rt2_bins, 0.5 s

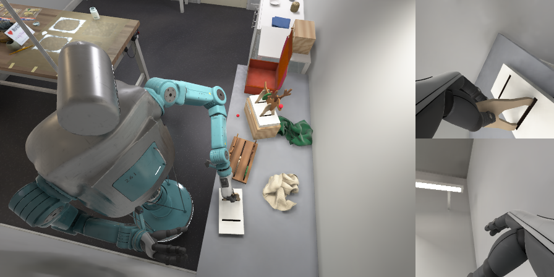R 390 -90 428, 72 69 4, 39 -45 80, 96, tips 15 -12 123, 21 106 124, 4 106 125. L 423 198 119, 42 18 -89, -52 85 -7, 1, tips 15 -39 124, 20 -55 126, 4 -55 126. Base. Camera 472 -92 1108, -28 42 -86, 82 58 1

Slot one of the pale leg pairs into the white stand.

0 128 128 128 128 128 128 0 128 128 128 128 128 128 128 128 128 127 129 125 126 132 122 255 128 128 128 128 128 128 128 128 128 128 128 128
